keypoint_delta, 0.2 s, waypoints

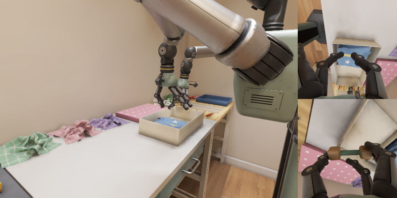R 220 214 1087, -9 100 -1, 4 -1 -100, 105, tips 0 -55 145, 23 51 147, 0 68 145, -23 1 145. L 86 167 719, 5 100 6, -83 1 55, 17, tips 0 18 145, 23 -102 129, 0 -17 147, -23 -102 129. Base. Camera 352, 1 19 98, 100 -5 0

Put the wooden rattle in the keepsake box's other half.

R488499488513500489485501519t500512501i500501500m500481503r500500500 L500500500496500502503500497t500500500i500500500m500500500r500500500 B500500500
